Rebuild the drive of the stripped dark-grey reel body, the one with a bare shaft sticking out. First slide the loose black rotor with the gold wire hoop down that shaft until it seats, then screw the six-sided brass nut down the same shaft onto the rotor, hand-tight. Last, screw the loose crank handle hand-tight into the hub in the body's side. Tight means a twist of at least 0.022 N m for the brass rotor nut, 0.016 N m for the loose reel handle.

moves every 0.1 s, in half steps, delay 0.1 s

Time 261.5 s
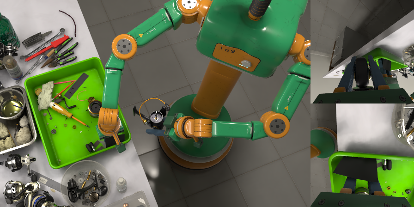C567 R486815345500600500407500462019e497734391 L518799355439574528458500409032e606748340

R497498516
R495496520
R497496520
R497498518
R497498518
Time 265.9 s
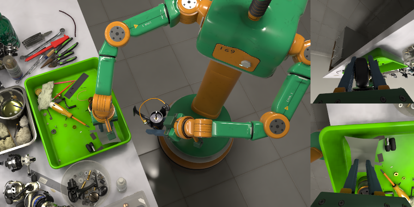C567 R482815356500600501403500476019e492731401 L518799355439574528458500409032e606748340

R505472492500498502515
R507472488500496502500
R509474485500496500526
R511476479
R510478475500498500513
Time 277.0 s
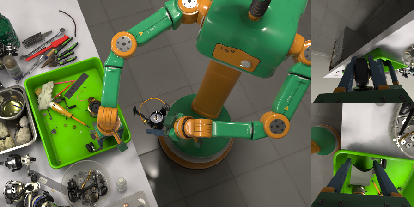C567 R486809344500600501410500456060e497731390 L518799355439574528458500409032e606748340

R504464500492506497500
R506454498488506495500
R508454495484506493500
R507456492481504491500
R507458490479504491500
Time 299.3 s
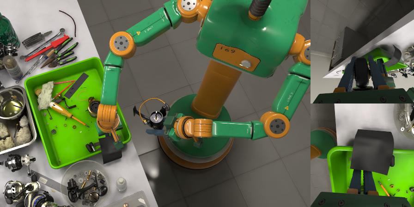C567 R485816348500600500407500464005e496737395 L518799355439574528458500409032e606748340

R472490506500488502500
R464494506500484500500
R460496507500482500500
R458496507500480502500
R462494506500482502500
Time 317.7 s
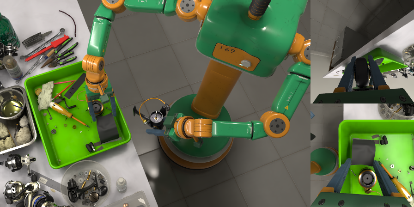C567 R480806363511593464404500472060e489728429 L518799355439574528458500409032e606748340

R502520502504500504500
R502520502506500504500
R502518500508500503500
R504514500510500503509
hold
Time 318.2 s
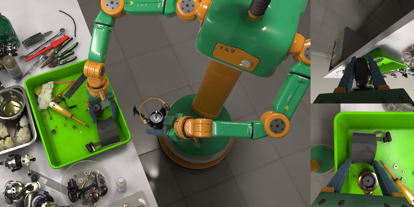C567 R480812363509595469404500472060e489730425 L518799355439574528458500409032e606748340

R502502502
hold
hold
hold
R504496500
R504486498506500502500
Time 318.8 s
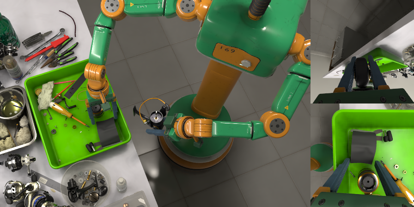C567 R480812363509595471404500472069e489731424 L518799355439574528458500409032e606748340

R504476496512500503500
R505472492516500505500
R505472490518500507482
R505474488520500507500e499492454
R507476486520502507460e501492446
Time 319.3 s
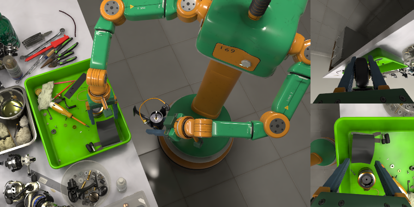C567 R480807361505598483404500471059e489730419 L518799355439574528458500409032e606748340

R507478482523502509473e506498439
R509480479523500509500
R507488486514500505500
R504496496506500502500
R502498502
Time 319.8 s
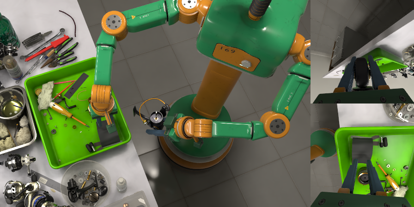C567 R481803357500600500404500472024e490729406 L518799355439574528458500409032e606748340

hold
hold
hold
hold
hold
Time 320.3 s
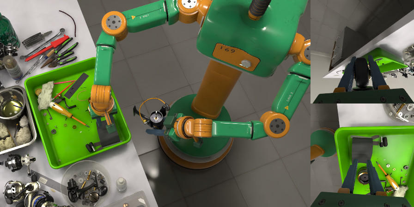C567 R481802357500600500404500472024e490729405 L518799355439574528458500409032e606748340

hold
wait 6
R509516491
R515534481
R517538479
R513532485
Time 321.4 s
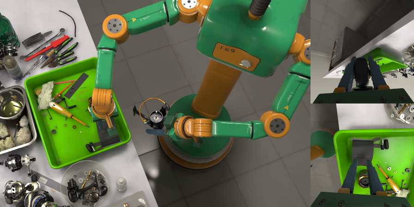C567 R483806355500600501404500472024e491731403 L518799355439574528458500409032e606748340

R508528493
R506526498
R504524502
R502520504
R500514506
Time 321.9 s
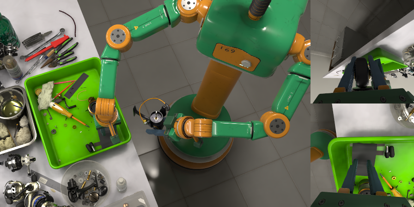C567 R484814352500600501404500472024e494735399 L518799355439574528458500409032e606748340

R501506508
R501498510
R501494510
R498484506498500500500
R498474500496498498494
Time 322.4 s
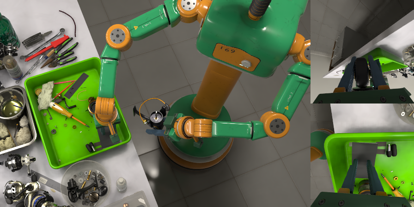C567 R483816354500600500404500472024e493736400 L518799355439574528458500409032e606748340

R493472490492496497500
R489478481486494495491
R484486471477492491500
R480494463473490490495
R479502461473490492492
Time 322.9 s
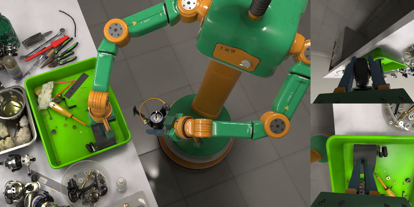C567 R480810350504599489405501468008e492734403 L518799355439574528458500409032e606748340

R484506465476492494500
R490516477482496495500
R497522486490498497500
R501516492496498500500
R502504498
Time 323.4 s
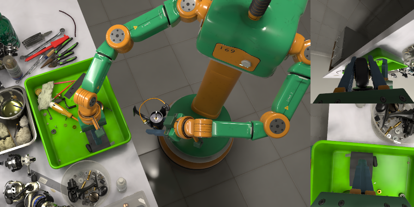C567 R476814342512595472407501462000e494738400 L518799355439574528458500409032e606748340

hold
hold
hold
hold
hold
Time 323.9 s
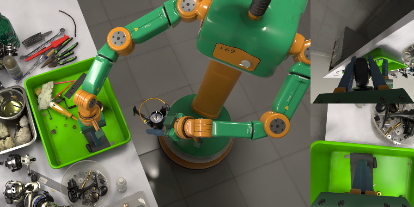C567 R476814342512595472408500462000e495739399 L518799355439574528458500409032e606748340

hold
hold
hold
hold
hold
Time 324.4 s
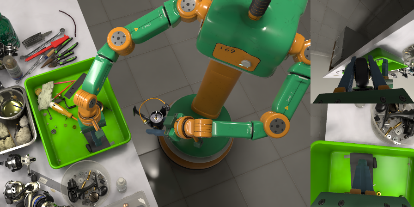C567 R476814342512595472408500462000e495739399 L518799355439574528458500409032e606748340

hold
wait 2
R504490504
R504482504502500502500
R502478504504500502500
R504476506506500502500
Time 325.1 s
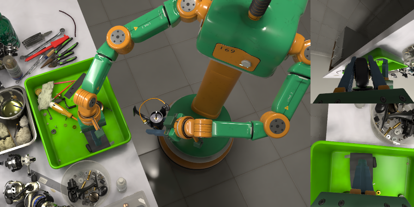C567 R476813342511595473408500462000e494738400 L518799355439574528458500409032e606748340

R504476506504500502500
R502478506504500502500
R502478504504500502500
R504480504504500502500
R504486504502500502500
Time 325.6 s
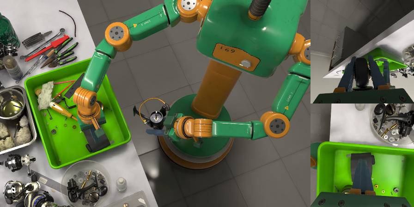C567 R475807343510597477408500462000e493734400 L518799355439574528458500409032e606748340

hold
hold
hold
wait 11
R501500512504494502510
R497502522508490503520
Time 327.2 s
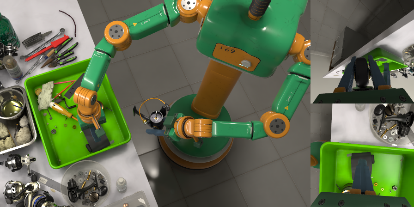C567 R475806343509597478408500462000e493734400 L518799355439574528458500409032e606748340

R496504526508488503500
R496504524508488503504
R497508522506490504500
R499512516506492504500
R501516510
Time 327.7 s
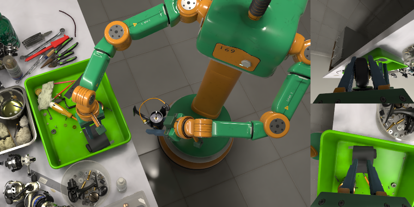C567 R474807348508598485412500453024e492734401 L518799355439574528458500409032e606748340

R504520506
R504522502
R504520502
hold
R504502504
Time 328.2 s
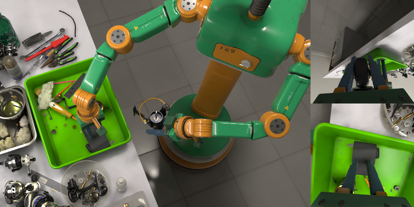C567 R473813349508599487413501451024e494736398 L518799355439574528458500409032e606748340

R508498507502504502500
R517498509506510504500
R521498511508512505500
R523498513506512506500
R521498513506512504500
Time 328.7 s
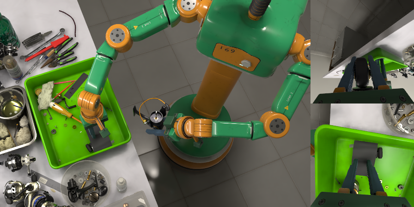C567 R476813350505599490410500456024e493736400 L518799355439574528458500409032e606748340

R521498513508512501500
R521498513508512501500
R521498513508512503500
R521498513508512503500
R521498511506512504500
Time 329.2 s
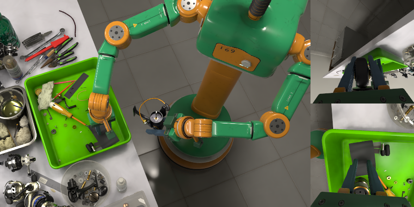C567 R481813353501600497406500466024e492735402 L518799355439574528458500409032e606748340

R514498507504508502500
R506496506
R504482504
R504466502
R504460502
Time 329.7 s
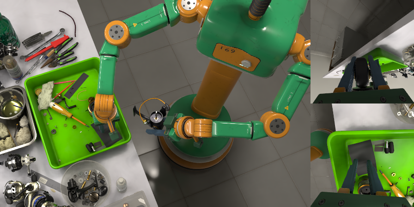C567 R483812355500600500404500472024e492734402 L518799355439574528458500409032e606748340

R504462502
R504476502
R502490502
hold
hold
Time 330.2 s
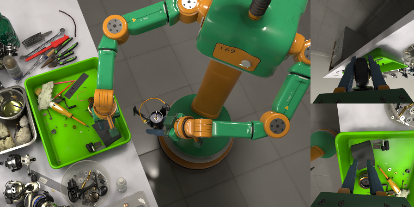C567 R483805355500600500404500472024e491731404 L518799355439574528458500409032e606748340

hold
hold
hold
R502500500
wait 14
R493498490492520503494
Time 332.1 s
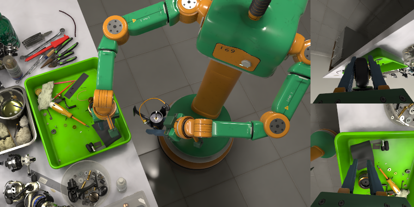C567 R483805355500600500404500472024e491731403 L518799355439574528458500409032e606748340

R485498479482542507487
R480500475479550509500
R482500475479550509497
R480498475478550507500
R480498477478550507494
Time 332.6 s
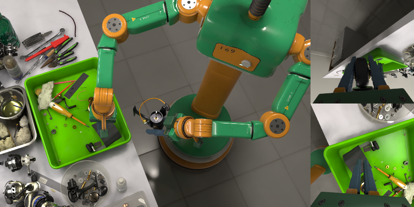C567 R479805350493599489400493505006e491731405 L518799355439574528458500409032e606748340

R483504479480544507500
R487512483484538507500
R493520488488530505500e503504488
R498526494492522503500e505508488
R500530496494514500500
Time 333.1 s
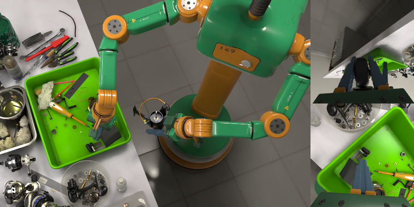C567 R474808344482596479410492543000e491733405 L518799355439574528458500409032e606748340

R504534500498508498500
R504522502500504500500
hold
hold
R502498502
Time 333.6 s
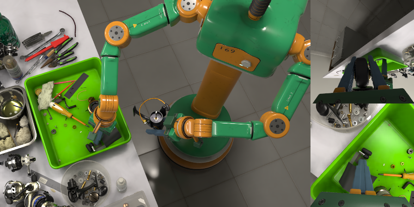C567 R474814344480596479414493550000e492736403 L518799355439574528458500409032e606748340

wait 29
R502500502
R502504500
R502506500
R504504500
R504502502
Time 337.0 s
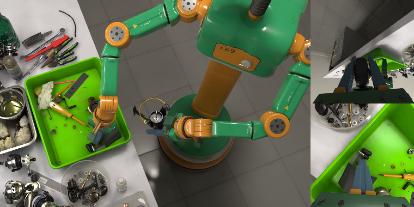C567 R474815343480596479414493550000e493736402 L518799355439574528458500409032e606748340

R502502502
R502502502
R502502502
R504502502
R504498502
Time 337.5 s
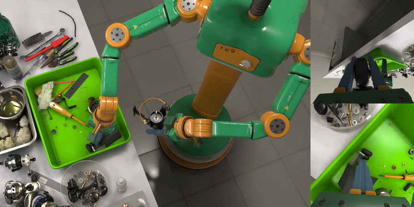C567 R474816343480596479413493550000e493737402 L518799355439574528458500409032e606748340

hold
hold
hold
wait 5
R502498502
R500500504
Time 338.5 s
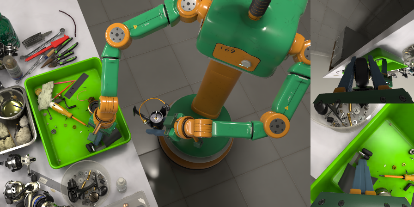C567 R474816343480596479413493550000e493737402 L518799355439574528458500409032e606748340

R499500508500496500500
R499498510500492502500
R499500510502490502500
R497500510502488502500
R497498512502486504500
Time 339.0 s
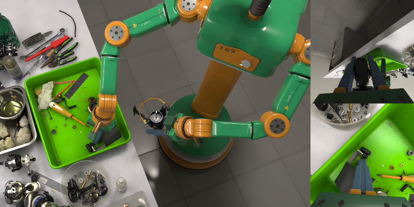C567 R473816345481596478411492545000e492736403 L518799355439574528458500409032e606748340

R497500512504482506500
R497500510506478506500
R495500510506474506500
R497500508506472506500
R499500508507468508500
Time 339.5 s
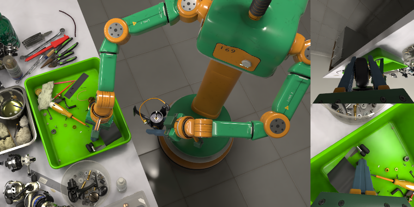C567 R471816347481596478404487526000e492736405 L518799355439574528458500409032e606748340

R498500506507466508500
R500500506507466508500
R500500504508468507500
R502500502508468507500
R502500502507466508500
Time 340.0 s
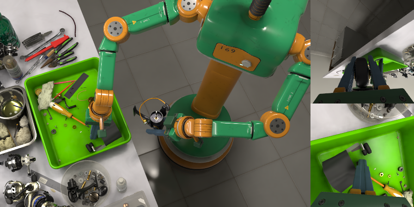C567 R470816348481596478402480495000e491735406 L518799355439574528458500409032e606748340

R502500502507466508500
R502500502507466510500
R502500502509466509500
R502500502508466507500
R504500502506468506500
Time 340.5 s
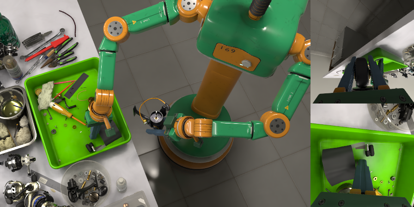C567 R470816348481596478410474464000e491735406 L518799355439574528458500409032e606748340

R504500502504480504500
R502498502
R502486500500498502500
R500474500
R498470500500494502500
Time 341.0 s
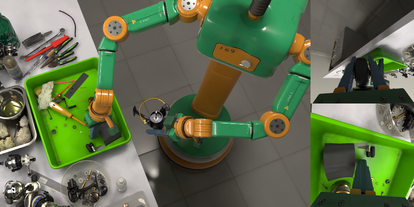C567 R470814348481596478417472452000e491734406 L518799355439574528458500409032e606748340

R498470502502488502500
R494472502504480506500
R492474503506474506500
R492476503506470506500
R494478502507472508500
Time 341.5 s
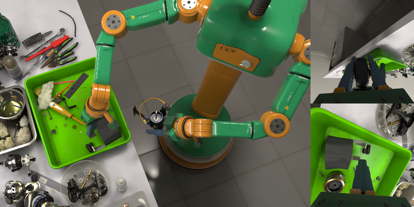C567 R468806348481596478429471436000e490731409 L518799355439574528458500409032e606748340

R498486502504482506500
hold
hold
hold
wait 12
R504504504504514494500
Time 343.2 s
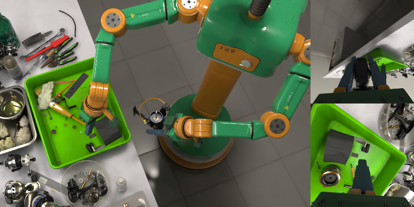C567 R467805348481596478435471430000e489730409 L518799355439574528458500409032e606748340

R508508507509528485500
R510510507511534483500
R510512507511536483500
R508512507511534485500
R510512507509532485500
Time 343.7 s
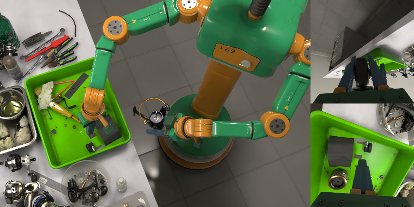C567 R468807350488599489418484445000e491732402 L518799355439574528458500409032e606748340

R510512507507528488500
R510514507507524490500
R508516505507520492500
R508516505506516494500
R508518505502510496500
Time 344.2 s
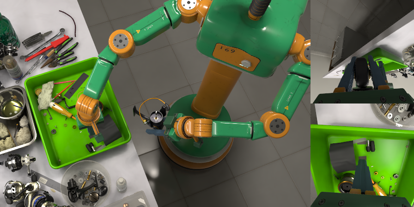C567 R470812351499600499406498467000e496735393 L518799355439574528458500409032e606748340

R506518506500504500500
R506512504
hold
hold
hold
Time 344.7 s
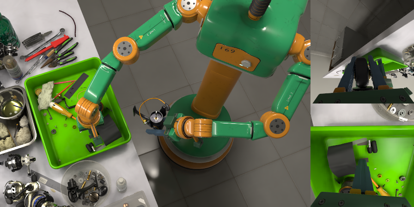C567 R471816351500600500404500471000e499738390 L518799355439574528458500409032e606748340

hold
hold
R504496504
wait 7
R506500504
hold
R504502504
hold
R504502502
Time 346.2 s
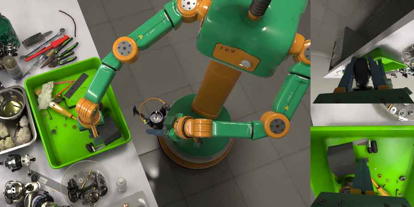C567 R471816351500600500404500471000e499738390 L518799355439574528458500409032e606748340

hold
R506502504
hold
R504502504
R504498504
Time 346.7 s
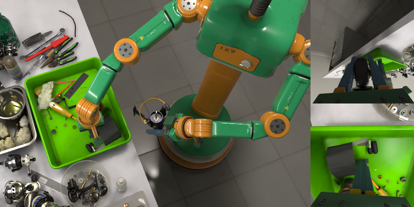C567 R471817351500600500404500471000e499738390 L518799355439574528458500409032e606748340

hold
hold
hold
hold
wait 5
R504498502500496500500
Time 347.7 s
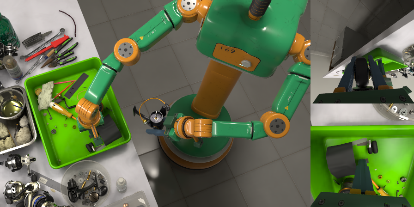C567 R471817351500600500404500471000e499738390 L518799355439574528458500409032e606748340

R504498502500480500500
R504498504500464500500
R504498504500456500500
R506498504500454500500
R506498504500454500500
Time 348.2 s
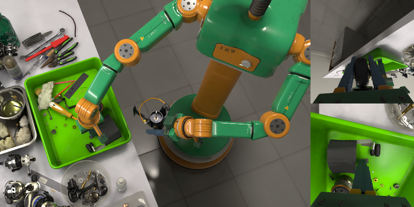C567 R470817351501600500415500447000e500738389 L518799355439574528458500409032e606748340

R504498504500452500500
R504498504500454500500
R506498504500454500500
R504498504500454500500
R504498504500454500500
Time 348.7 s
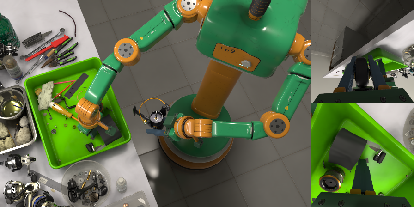C567 R471817351500600499445500416000e499738390 L518799355439574528458500409032e606748340

R506498504500454500500
R506498504500454500500
R504498504500454500500
R504498504500456500500
R504498504500472500500
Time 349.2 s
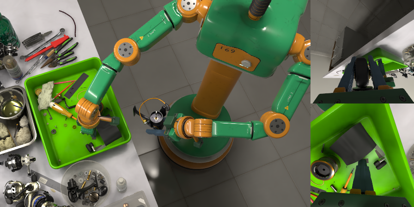C567 R471817351501600499485499401000e499738390 L518799355439574528458500409032e606748340

R504496504
R502484506502496500500
R496472506502492498500
R494464506500490496500
R496464506500490494500
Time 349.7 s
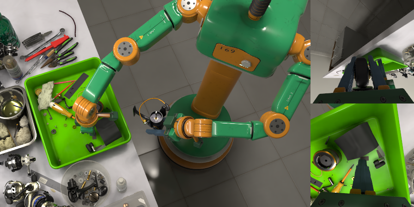C567 R469813351502600500497500400000e499737390 L518799355439574528458500409032e606748340

R494464506500490496500
R496466506500492496500
R498478506
R504492506502498500500
hold
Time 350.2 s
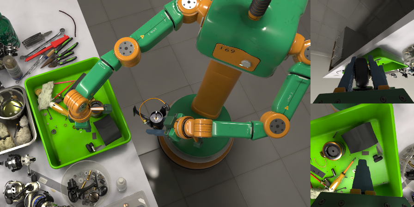C567 R467806352505600500504499400000e500734387 L518799355439574528458500409032e606748340

hold
hold
hold
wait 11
R481500515499490512510
R460504527498482524519
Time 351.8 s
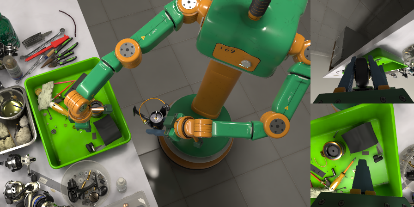C567 R467806352504600500505500400000e501734386 L518799355439574528458500409032e606748340

R456508531496480526500
R462510527496482524500
R473516516497486518500
R485520509499492510500
R494514504
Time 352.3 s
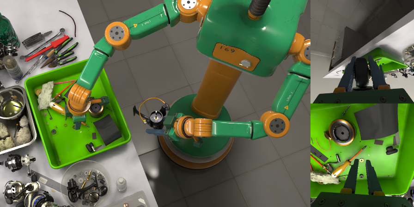C567 R456810358484599497520500402019e493733400 L518799355439574528458500409032e606748340

R500504504500498502500
hold
hold
R504498502
hold
